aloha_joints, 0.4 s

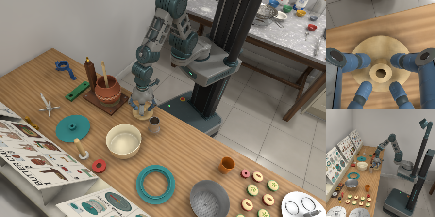R joints -12 -5 23 129 0 28 -38, 512 124 45, 0 0 -100, 57 82 0, 49, tips 0 -34 157, 34 0 157, 0 34 157, -33 0 157. Torso joints 583. Base. Camera 855 718 921, -39 -48 -79, -83 56 7
[-0.213, -0.089, 0.402, 2.244, 0.004, 0.497, -0.658, 0.31, 0.000, -0.034, 0.157, 0.034, 0.000, 0.157, 0.000, 0.034, 0.157, -0.033, 0.000, 0.157, 0.583, 0.000, 0.000, 0.000]

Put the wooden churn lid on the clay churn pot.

[-0.213, -0.090, 0.418, 2.249, 0.004, 0.474, -0.658, 0.20, 0.000, -0.025, 0.157, 0.027, 0.000, 0.157, 0.000, 0.025, 0.157, -0.025, 0.000, 0.157, 0.583, 0.000, 0.000, 0.000]
